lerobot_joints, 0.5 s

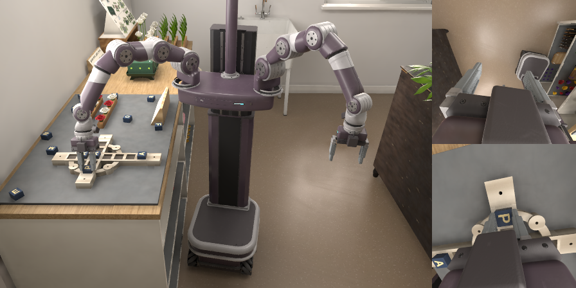R joints 39 60 10 72 25 30 -70, 503 -491 60, 27 5 -96, 17 -98 0, 35. L joints 43 42 9 87 0 43 -43, 398 503 160, 0 0 -100, 0 -100 0, 94. Torso joints 821. Base. Camera 1552 224 932, -82 -15 -55, -18 98 0
{"right_j1.pos": 39.4, "right_j2.pos": 60.1, "right_j3.pos": 9.8, "right_j4.pos": 71.8, "right_j5.pos": 24.5, "right_j6.pos": 30.1, "right_j7.pos": -69.9, "right_grip.pos": 37, "left_j1.pos": 43.0, "left_j2.pos": 41.7, "left_j3.pos": 8.5, "left_j4.pos": 86.6, "left_j5.pos": 0.0, "left_j6.pos": 43.2, "left_j7.pos": -43.1, "left_grip.pos": 100, "t1.pos": 821.4, "forward.pos": 0.0, "left.pos": 0.0, "turn_left.pos": 0.0}

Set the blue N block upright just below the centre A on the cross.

{"right_j1.pos": 39.5, "right_j2.pos": 59.4, "right_j3.pos": 9.8, "right_j4.pos": 72.3, "right_j5.pos": 24.4, "right_j6.pos": 30.2, "right_j7.pos": -69.8, "right_grip.pos": 53, "left_j1.pos": 43.1, "left_j2.pos": 41.7, "left_j3.pos": 8.5, "left_j4.pos": 86.6, "left_j5.pos": 0.1, "left_j6.pos": 43.2, "left_j7.pos": -43.1, "left_grip.pos": 100, "t1.pos": 821.4, "forward.pos": 0.0, "left.pos": 0.0, "turn_left.pos": 0.0}
